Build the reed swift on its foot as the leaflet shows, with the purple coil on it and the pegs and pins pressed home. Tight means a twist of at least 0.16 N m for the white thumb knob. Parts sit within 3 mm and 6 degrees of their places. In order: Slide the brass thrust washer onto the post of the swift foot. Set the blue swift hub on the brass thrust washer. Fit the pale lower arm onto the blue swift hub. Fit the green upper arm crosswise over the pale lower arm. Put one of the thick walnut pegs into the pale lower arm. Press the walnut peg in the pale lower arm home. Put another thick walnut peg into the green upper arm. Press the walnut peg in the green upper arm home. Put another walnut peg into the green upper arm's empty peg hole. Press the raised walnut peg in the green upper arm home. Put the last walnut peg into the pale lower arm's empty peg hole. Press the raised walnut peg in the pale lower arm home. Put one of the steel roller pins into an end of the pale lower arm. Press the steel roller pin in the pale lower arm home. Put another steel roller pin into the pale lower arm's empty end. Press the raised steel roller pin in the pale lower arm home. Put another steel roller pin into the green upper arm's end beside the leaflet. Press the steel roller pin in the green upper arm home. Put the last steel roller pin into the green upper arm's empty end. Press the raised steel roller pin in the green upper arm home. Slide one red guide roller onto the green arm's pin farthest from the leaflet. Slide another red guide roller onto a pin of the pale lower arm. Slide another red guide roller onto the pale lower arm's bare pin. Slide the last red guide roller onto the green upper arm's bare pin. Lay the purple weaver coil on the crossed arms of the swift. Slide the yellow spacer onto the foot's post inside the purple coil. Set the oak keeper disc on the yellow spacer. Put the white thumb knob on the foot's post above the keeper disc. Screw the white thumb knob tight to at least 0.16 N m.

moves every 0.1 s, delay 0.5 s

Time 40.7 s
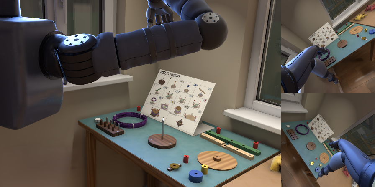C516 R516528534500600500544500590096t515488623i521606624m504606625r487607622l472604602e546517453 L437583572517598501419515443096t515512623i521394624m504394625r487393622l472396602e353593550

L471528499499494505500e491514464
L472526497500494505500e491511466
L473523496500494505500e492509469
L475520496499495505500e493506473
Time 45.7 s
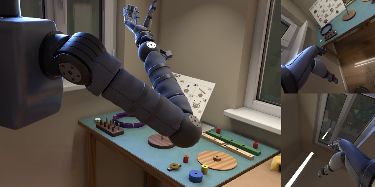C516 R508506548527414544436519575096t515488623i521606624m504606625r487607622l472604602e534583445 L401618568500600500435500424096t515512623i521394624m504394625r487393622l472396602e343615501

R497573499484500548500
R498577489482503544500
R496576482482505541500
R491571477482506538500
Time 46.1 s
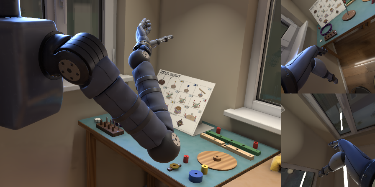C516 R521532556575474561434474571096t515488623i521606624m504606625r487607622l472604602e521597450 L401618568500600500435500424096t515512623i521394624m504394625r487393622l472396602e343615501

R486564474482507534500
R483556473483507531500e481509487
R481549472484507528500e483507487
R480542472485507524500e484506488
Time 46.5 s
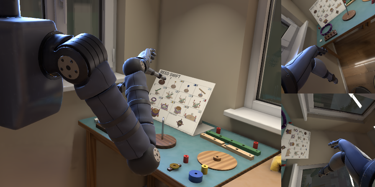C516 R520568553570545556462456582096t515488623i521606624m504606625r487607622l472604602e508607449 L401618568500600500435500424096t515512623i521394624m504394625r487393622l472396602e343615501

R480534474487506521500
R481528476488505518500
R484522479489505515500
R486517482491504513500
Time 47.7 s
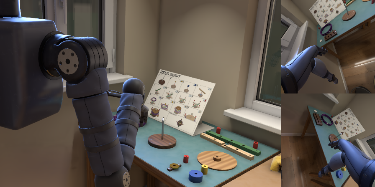C516 R498618521501600501512499599096t515488623i521606624m504606625r487607622l472604602e487616434 L401618568500600500435500424096t515512623i521394624m504394625r487393622l472396602e343615502

hold
hold
Li499500500m500508500r500502501
Li497500500m500530494r500525500l501510505
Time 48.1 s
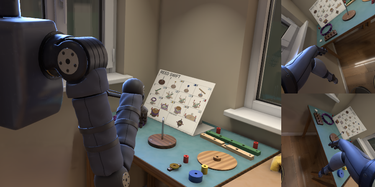C516 R498618521500600500512500599096t515488623i521606624m504606625r487607622l472604602e487616434 L401618568500600500435500424096t515512623i521394624m504394625r487393622l472396602e343615502

Li495500500m501553474r501555484l504540505
Li495500500m502551453r502559458l507562483
Lm502529457r502537446l506551456
Lm501509476r501512463l503524456
Lm500501492r501501485l500502474
Lr501500496l500500494
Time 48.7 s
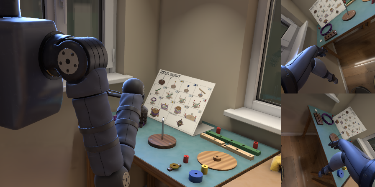C516 R498618521500600500512500599096t515488623i521606624m504606625r487607622l472604602e487616434 L401618568500600500435500424096t515512623i520394624m504406625r487400623l472398603e343615501

Lm500500499r500500498l501500498
Lr500500499l501500498
Ri499500500m500495500r500499500
Ri497500500m500471496r500482501l500495503
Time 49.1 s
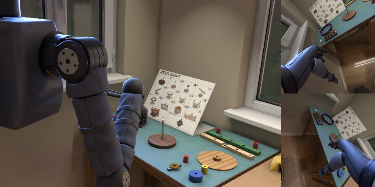C516 R498618521500600500512500599096t515488623i521606624m504606625r487607622l472604602e487616434 L401618568500600500435500424072t515512623i515395624m506456576r490460569l479462565e343615501

Ri496500500m501447477r501452490l503467506
Ri495500500m502448460r502438461l507440489
Rm502469456r502457449l507443460
Rr501483462l502471455
Rm501498488r501498481l500496471
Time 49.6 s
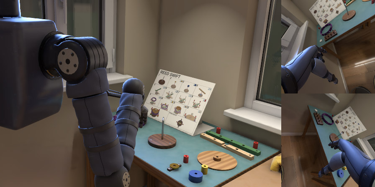C516 R498618521500600500512500599096t515488623i521606624m504605625r487606622l472604602e487616434 L401618568500600500435500424072t515512623i515395624m506456574r490460566l479462560e343615501

Rl500501489
Rr500500495l501500496
Rm500500499r500500498
B500500493
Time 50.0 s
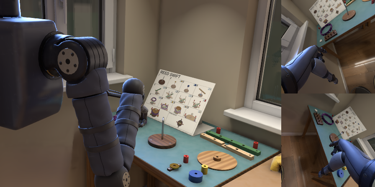C516 R498618521500600500512500599072t515488623i516605624m506546587r489542586l478544591e487616434 L401618568500600500435500424072t515512623i515395624m506456574r490460566l479461560e343615502

B500500477
B500500459
R501500499 B500500451
L502500499 B500500455
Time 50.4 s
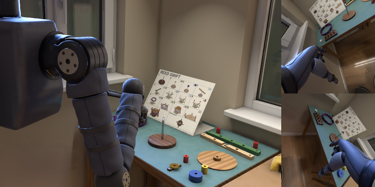C516 R498618521500600500512500599072t515488623i515605624m507544575r490540567l478539561e487616434 L401618568500600500435500424072t515512623i515395624m506456574r490460566l479461560e343615502

B500500470
L499500501
L497500501
R499500501 B502500502
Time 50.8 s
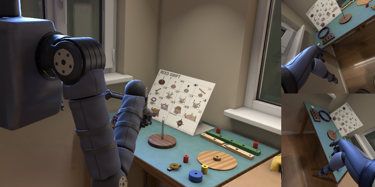C516 R503618513500600500520500598072t515488623i515605624m507544574r490540566l479539560e486616429 L411618569500600500429500429072t515512623i515395624m506456574r490460566l479461560e346615506

B503500501
B504500500
B504500500
B505500500
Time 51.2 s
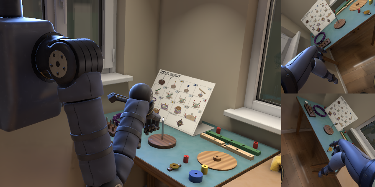C516 R508618506500600500527500596072t515488623i515605624m507544574r490540566l479539560e483616421 L420618568500600500424500435072t515512623i515395624m506456574r490460566l479461560e352615511

B506500500
B507500500
B508500500
B509500500
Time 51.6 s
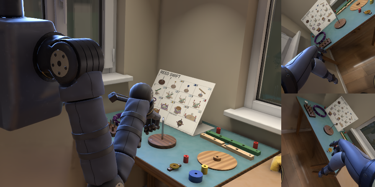C516 R508618507500600500527500596072t515488623i515605624m507544574r490540566l479539560e484616422 L420618569500600500424500435072t515512623i515395624m506456574r490460566l479461560e352615512

B509500500
B509500500
B510500500
B510500500
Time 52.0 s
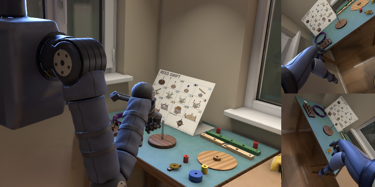C516 R510618509500600500527500596072t515488623i515605624m507544574r490540566l479539560e485616425 L422618571500600500424500435072t515512623i515395624m506456574r490460566l479461560e353615514

B510500500
B511500500
B511500500
B510500500
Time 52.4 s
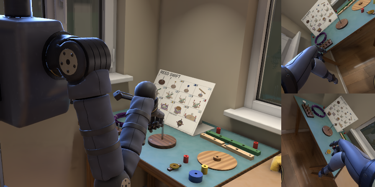C516 R512618512500600500527500596072t515488623i515605624m507544574r490540566l479539560e488616428 L424618574500600500424500435072t515512623i515395624m506456574r490460566l479461560e356615517

B510500500
B510500500
B510500500
B510500500
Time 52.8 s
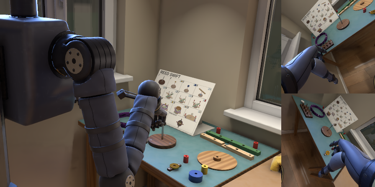C516 R515618517500600500527500596072t515488623i515605624m507544574r490540566l479539560e490616432 L427618578500600500424500435072t515512623i515395624m506456574r490460566l479461560e358615521

B509500500
B508500500
B507500500
B507500500
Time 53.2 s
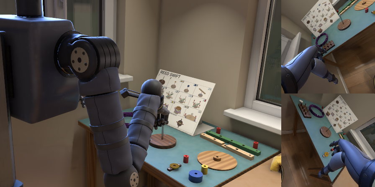C516 R517618520500600500527500596072t515488623i515605624m507544574r490540566l479539560e493616435 L429618582500600500424500435072t515512623i515395624m506456574r490460566l479461560e361615525

B506500500
B505500500
B504500500
B504500500
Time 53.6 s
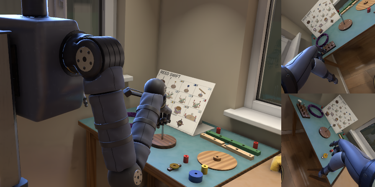C516 R520618524500600500527500596072t515488623i515605624m507544574r490540566l479539560e495616439 L432618585500600500424500435072t515512623i515395624m506456574r490460566l479461560e363615528

hold
B501500500
hold
hold
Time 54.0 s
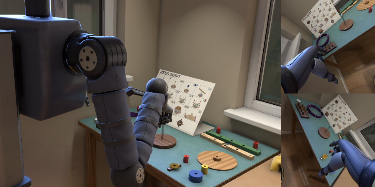C516 R522618526500600500527500596072t515488623i515605624m507544574r490540566l479539560e497616441 L433618587500600500424500435072t515512623i515395624m506456574r490460566l479461560e365615530

hold
hold
hold
hold
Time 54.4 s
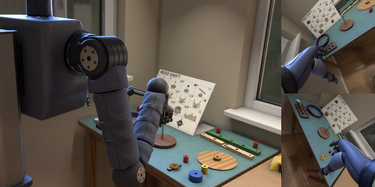C516 R522618526500600500527500596072t515488623i515605624m507544574r490540566l479539560e497616442 L434618588500600500424500435072t515512623i515395624m506456574r490460566l479461560e365615531

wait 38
B500500493
B500500477
B500500459
R501500498 L502500499 B500500450
B501500448
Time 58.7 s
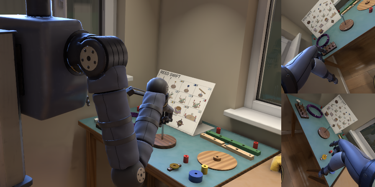C516 R522618526500600500527500596072t515488623i515605624m507544574r490540566l479539560e497616442 L434618588500600500424500435072t515512623i515395624m506456574r490460566l479461560e365615531

B501500461
L500500501 B501500482
R499500502 L498500501 B507500505
B520501526
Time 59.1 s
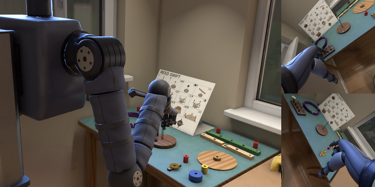C516 R525618521500600500533500595072t515488623i515605624m507544574r490540566l479539560e495616437 L440618587500600500421500439072t515512623i515395624m506456574r490460566l479461560e369615534

R500500503 L500501502 B535502544
R503502505 L502502505 B546502553
B550503555
B547502553
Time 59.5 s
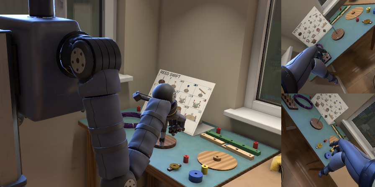C516 R531618507500600500544500590072t515488623i515605624m507544574r490540566l479539560e491616429 L455618584500600500414500449072t515512623i515395624m506456574r490460566l479461560e377615540

B536502541
R497498497 B521501524
L499498496 B510501507
B513500499
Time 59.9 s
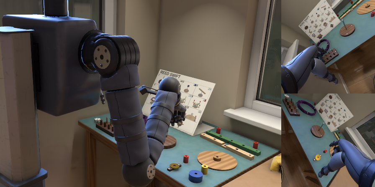C516 R534618530500600500533500594072t515488623i515605624m507544574r490540566l479539560e505616448 L450618597500600501420500439072t515512623i515395624m506456574r490460566l479461560e378615545

B526500498
R503502503 B541500499
B552500499
B556500499
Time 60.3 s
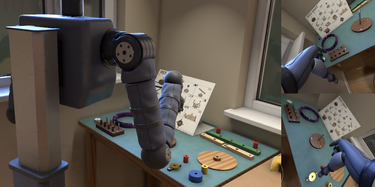C516 R537618558500600499520501598072t515488623i515605624m507544574r490540566l479539560e518616471 L444618613500600500429500430072t515512623i515395624m506456574r490460566l479461560e380615551

R500500500 B554500499
B546500499
B535500499
B521500500
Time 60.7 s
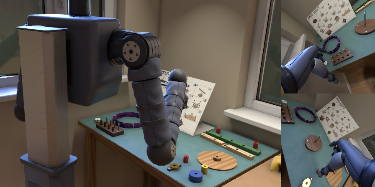C516 R544618568501600500521500598072t515488623i515605624m507544574r490540566l479539560e523616480 L451617624500600501429501430072t515512623i515395624m506456574r490460566l479461560e386615560

B508500497
B500500487
B498500471
R500499498 L501499498 B499500455
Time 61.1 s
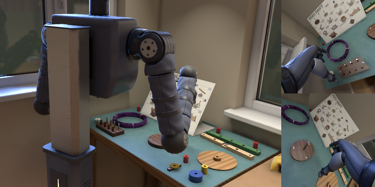C516 R555618586500600500521500598072t515488623i515605624m507544574r490540566l479539560e535616500 L463618642500600500429500430072t515512623i515395624m506456574r490460566l479461560e398615580

R502501500 B500500443
B501500437
R501500499 L501500500 B501500437
B500500444
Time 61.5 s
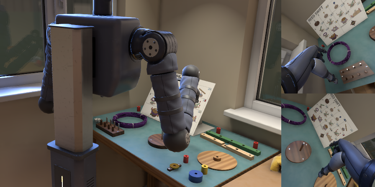C516 R559618587500600500524500597072t515488623i515605624m507544574r490540566l479539560e538616503 L469618646500600500427500432072t515512623i515395624m506456574r490460566l479461560e402615586

B499500455
R499500501 B500500471
L499500501 B500500488
R500500502 L498501502
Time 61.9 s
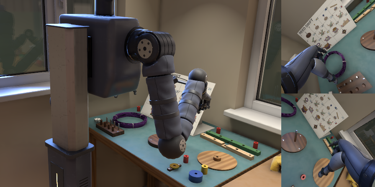C516 R568618569500600500541500591072t515488623i515605624m507544574r490540566l479539560e532616490 L490618643500600500416500446072t515512623i515395624m506456574r490460566l479461560e412615595

hold
hold
R500500500
hold
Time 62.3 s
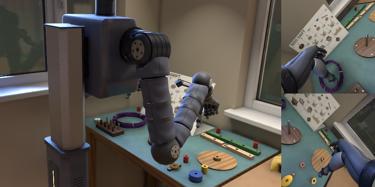C516 R572618555500600500551500586072t515488623i515605624m507544574r490540566l479539560e526616480 L503618638500600500410500457072t515512623i515395624m506456574r490460566l479461560e422615601

hold
L500500500
hold
hold
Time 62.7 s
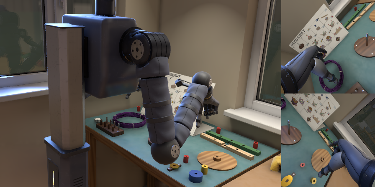C516 R572618556500600500551500586072t515488623i515605624m507544574r490540566l479539560e526616480 L503618638500600500410500457072t515512623i515395624m506456574r490460566l479461560e422615601

hold
hold
hold
hold
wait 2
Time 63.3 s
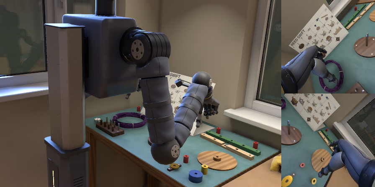C516 R572618556500600500551500586072t515488623i515605624m507544574r490540566l479539560e526616481 L503618638500600500410500457072t515512623i515395624m506456574r490460566l479461560e422615601

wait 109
R497503498500499501500t500504501i500490502 L495502500500498500500t500496501i500510502
R493507496501497503500t500512502i500482502 L490504501500496500500t500488502i500517502
R487513492502495505500t500511501 L483507501500493500500i500516501
R482519489503494506500t500512500i500489500 L476509501500490500500t500488500i500511500
R478525486503492508500t500510500i500491500 L469513501500487500500t500491500i500511500
R474529484504490510500t500511500i500496500 L464516501500485500500t500491499i500512500
R472533482504489511500t500505500i500496500 L460518502500483500500t500489500i500511500
